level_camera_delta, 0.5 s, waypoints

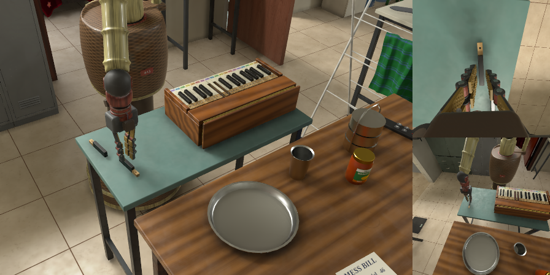R -231 918 1009, 0 100 -1, -74 0 -67, 20. Base. Camera 975, 3 64 77, 100 -4 0

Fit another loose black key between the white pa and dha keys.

R503520497500499500500 B500500500
